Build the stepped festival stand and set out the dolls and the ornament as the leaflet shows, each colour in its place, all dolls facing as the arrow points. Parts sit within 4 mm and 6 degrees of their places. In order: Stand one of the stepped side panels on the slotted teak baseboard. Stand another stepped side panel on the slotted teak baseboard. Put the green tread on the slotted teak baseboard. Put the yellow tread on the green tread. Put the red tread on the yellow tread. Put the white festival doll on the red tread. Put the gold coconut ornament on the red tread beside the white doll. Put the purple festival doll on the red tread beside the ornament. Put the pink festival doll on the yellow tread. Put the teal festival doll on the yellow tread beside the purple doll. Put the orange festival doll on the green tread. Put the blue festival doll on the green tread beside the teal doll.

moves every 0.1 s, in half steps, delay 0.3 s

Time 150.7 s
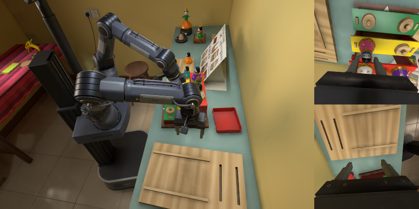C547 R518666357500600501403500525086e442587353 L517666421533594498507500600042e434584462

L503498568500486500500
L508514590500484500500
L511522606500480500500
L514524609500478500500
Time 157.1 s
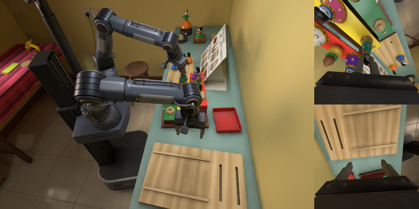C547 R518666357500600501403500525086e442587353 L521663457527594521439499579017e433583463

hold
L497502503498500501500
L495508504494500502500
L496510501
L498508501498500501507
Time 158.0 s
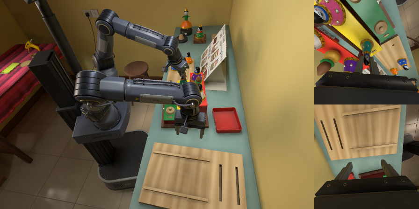C547 R518666357500600501403500525086e442587353 L521667457526595519438501579017e434583464

hold
L497500503
L497506503
L498510501
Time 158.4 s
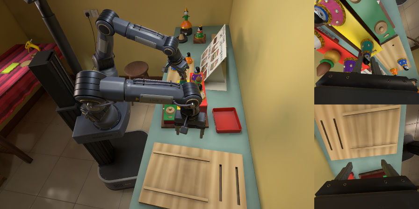C547 R518666357500600501403500525086e442587353 L521667457526595519439501579024e434583464

L498512501
L497512503500500500517
L497508503
hold
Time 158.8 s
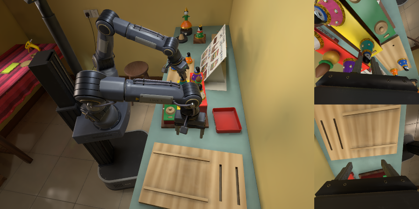C547 R518666357500600501403500525086e442587353 L521669457526595519439501579025e435584464

hold
hold
hold
hold
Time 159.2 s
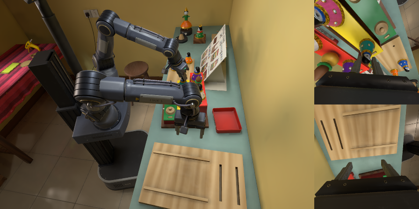C547 R518666357500600501403500525086e442587353 L520670457526595519439501579042e435584464

hold
L492476496e488496495
L486456494
L485446499500502500500
L487454511500506500500
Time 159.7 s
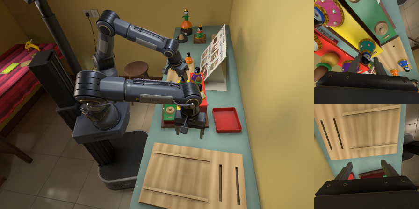C547 R518666357500600501403500525086e442587353 L520667456526595519439501579042e434584463

L497472535500512500500
L503490560502520499500
L511508585502526499500
L514516596500530500500
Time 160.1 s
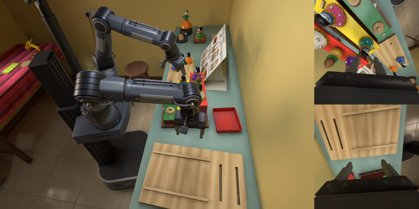C547 R518666357500600501403500525086e442587353 L518659459527595518442501582042e430580468

L515518604500530500500
L515518604499532498500
L514520603499532498500
L514520603502532499500
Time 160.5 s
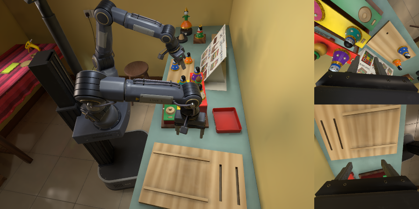C547 R518666357500600501403500525086e442587353 L521662479530595512461500592042e432576482

L517520604502532499500
L516520600499532498500
L515520604499532498500
L514520603499532498500
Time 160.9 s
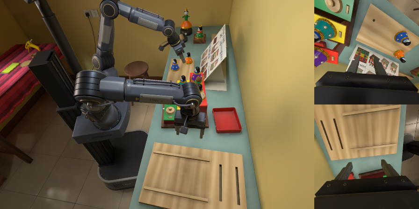C547 R518666357500600501403500525086e442587353 L525667503533594504487500599042e435577498

L514520601500532500500
L514522603502532499500
L515524598501530497500
L516524600499532498500
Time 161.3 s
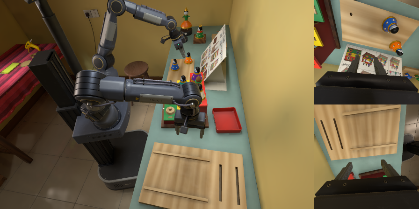C547 R518666357500600501403500525086e442587353 L528672523533594496509501600042e439581515

L513522599500532500500
L513522599501530497500
L514526590501528497500
L514530575499524498500
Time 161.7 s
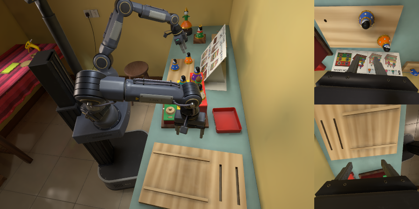C547 R518666357500600501403500525086e442587353 L532677544532594489532501595042e445590528

L514534544500516500500e531548524
L512536519502508499500e528536508
L507522502
L500506500
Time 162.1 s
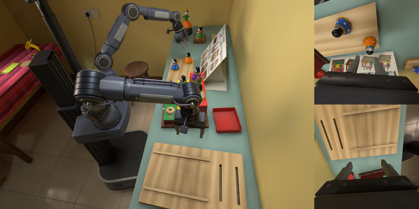C547 R518666357500600501403500525086e442587353 L535684561530594483548500588042e451602538

hold
hold
hold
hold
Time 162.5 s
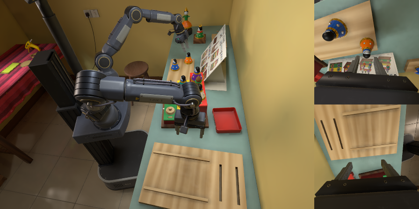C547 R518666357500600501403500525086e442587353 L536687561530594484549500587042e453604538

hold
L499498498
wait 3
L501512497
L506526498500500500494
L510536497
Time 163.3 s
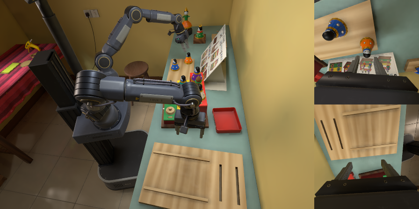C547 R518666357500600501403500525086e442587353 L536687561530594484549500587042e453604538

L511540494
L508534493
L505522496
L501510497
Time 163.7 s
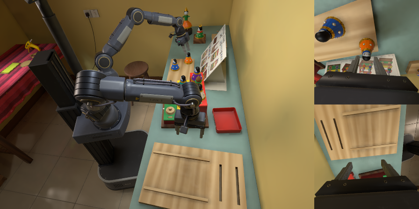C547 R518666357500600501403500525086e442587353 L539694560530594484549500587036e456608539

hold
hold
L498498501500500500480
hold
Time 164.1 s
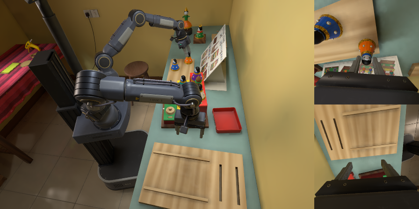C547 R518666357500600501403500525086e442587353 L540697559530594484549500587036e457610539

hold
hold
hold
hold
hold
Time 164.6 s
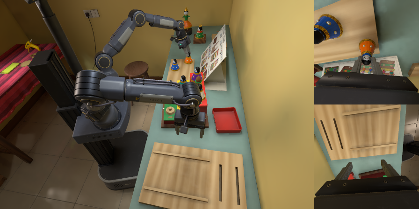C547 R518666357500600501403500525086e442587353 L540697559530594484549500587025e457610539

hold
hold
L496478495
L494456487500500500497
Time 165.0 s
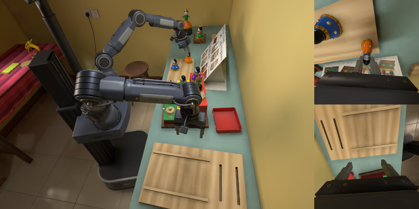C547 R518666357500600501403500525086e442587353 L540697559530594484549500587019e457610539

L484450463500496500500
L473456435500494500500
L463464413500492500500
L457470400500492500500
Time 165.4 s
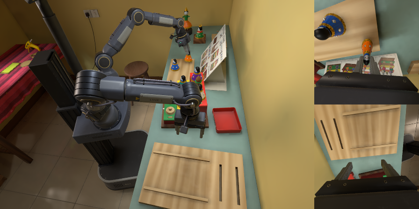C547 R518666357500600500403500525086e442587353 L538691555530594484548500588018e454604536

L453476402500490500500
L451478402498490501500
L446478400498490501500
L443478401500492500500
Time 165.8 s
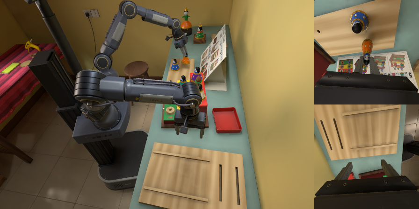C547 R518666357500600501403500525086e442587353 L529684533532594486541500591018e445590527

L441478403500492500500
L443480407498492501500
L443482403499490503500e459468452
L444484405501490502500e462472449
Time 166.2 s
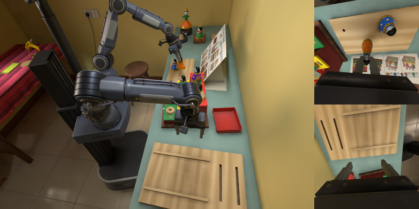C547 R518666357500600501403500525086e442587353 L517679511533594488535500594018e435580518

L448482403500492500500
L450480403500490500500
L453482402500490500500
L456484397498490501500
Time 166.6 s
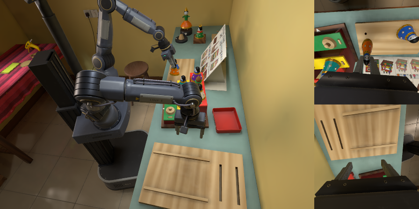C547 R518666357500600501403500525086e442587353 L507676492533594490529500596018e425573508

L459486393498490501500
L462490395501492502500
L468494395500492500500
L473496391498490501500
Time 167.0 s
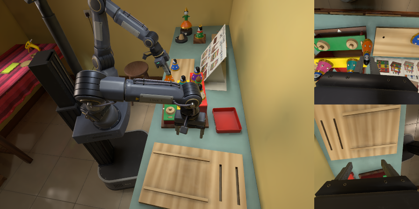C547 R518666357500600501403500525086e442587353 L498672470534594493521500598018e419571497

L483494390498490501500
L496492392500492500500e501518418
L512494395500492500500e508524415
L523498402498492501500
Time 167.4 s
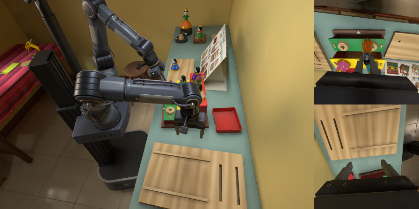C547 R518666357500600501403500525086e442587353 L493671443534594496513500599018e417571482

L525510421498494501500
L519524450499496498500
L509532476
L502536493
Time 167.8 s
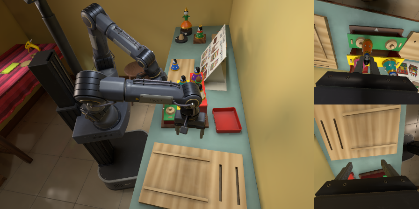C547 R518666357500600501403500525086e442587353 L498673424534594498508499600018e421578465

L499524503
hold
hold
hold
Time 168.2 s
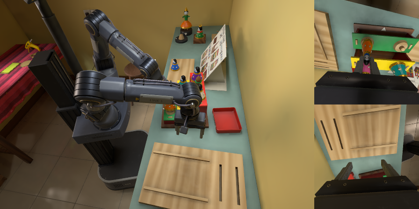C547 R518666357500600501403500525086e442587353 L499679422534594498507499600018e423581459

L498498501
hold
L498502501
L498508501499498503500
L499510503
L499508503500500500507
hold
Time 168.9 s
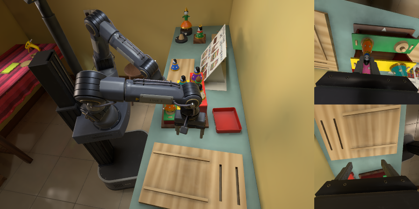C547 R518666357500600501403500525086e442587353 L499679421534594498508500600018e424581459

hold
hold
L499500503
L499506503
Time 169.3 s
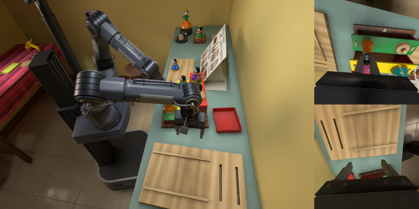C547 R518666357500600501403500525086e442587353 L499681421534594498507500600023e425582459

L496512501500500500497
L496512501500500500509
L498512501500500500516
L499508503
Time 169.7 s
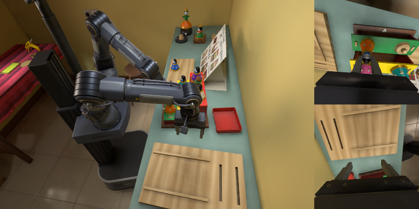C547 R518666357500600501403500525086e442587353 L499682422534594498507500600026e425582458

hold
hold
hold
hold
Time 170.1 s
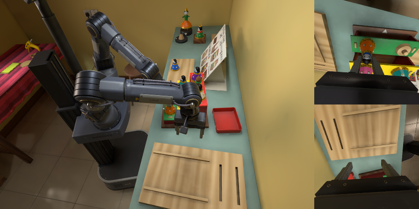C547 R518667357500600501403500525086e442587353 L499684422534594498507500600042e425583458

hold
hold
hold
L497498503
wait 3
L490476503
L483454506
L479446513
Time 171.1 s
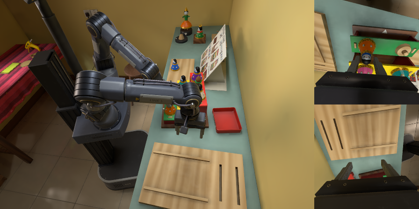C547 R518666357500600501403500525086e442587353 L499684422534594498507500600042e425582458

L483454525501498502500
L493468551501494502500
L503484579501490502500
L507500601499488504500
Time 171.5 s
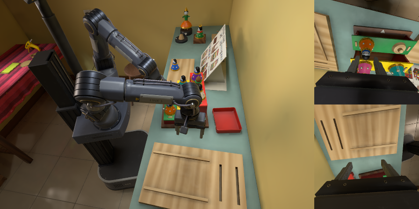C547 R518666357500600501403500525086e442587353 L496675423534594498507500600042e420578464

L512506608499488504500
L513506611501488504500
L511504612501486504500
L511506612499486504500
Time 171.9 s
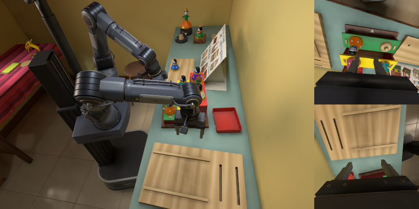C547 R518666357500600501403500525086e442587353 L497673441531595500500500600042e420574474

L511506610499488504500
L512506610501488502500
L513508611501486502500
L513508611499486504500
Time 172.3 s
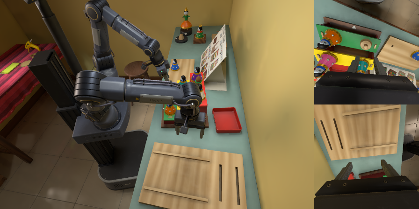C547 R518666357500600501403500525086e442587353 L499674465528596502490500599042e422572486

L511508610499486504500e516504535
L512506610501488502500
L512506610501488502500
L512508610499486504500
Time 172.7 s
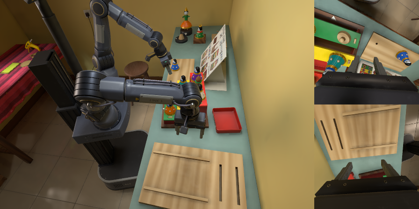C547 R518666357500600501403500525086e442587353 L502676489525597505480501598042e425573495

L512510610499486504500
L513508611499488503500
L512508608499488503500
L511512599501488502500
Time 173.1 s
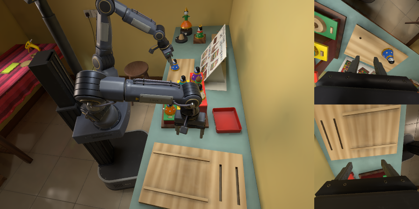C547 R518666357500600501403500525086e442587353 L505678512522597506471500596042e430575504

L513520584501490502500
L510530558501492502500
L508536531
L504524513
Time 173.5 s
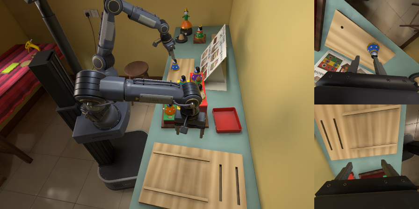C547 R518666357500600501403500525086e442587353 L508681535519598508462500593042e437579511

L499506504
hold
hold
hold
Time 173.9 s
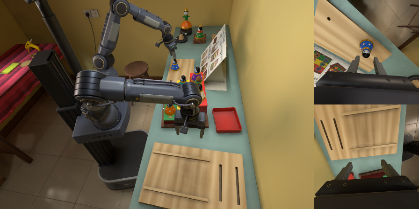C547 R518666357500600501403500525086e442587353 L510687541518598508460500592042e441582513

hold
L501514502500496500500
L503528501500494500494
L505538503
L506540504500498500500
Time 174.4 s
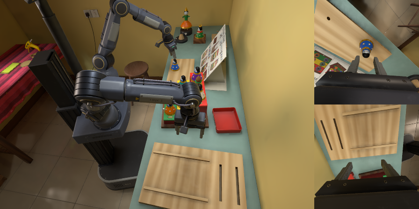C547 R518666357500600501403500525086e442587353 L510688541518598509459500591042e442582513

L505534503
L503524501
L501512502
hold
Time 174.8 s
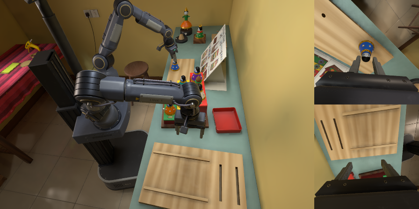C547 R518666357500600501403500525086e442587353 L511695542517598509457499590036e447586513

hold
L498498501500500500480
hold
hold
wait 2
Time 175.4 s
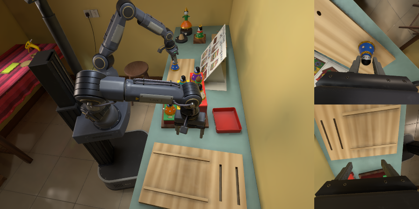C547 R518666357500600501403500525086e442587353 L512698542518598509457500590036e448587513

hold
hold
hold
hold
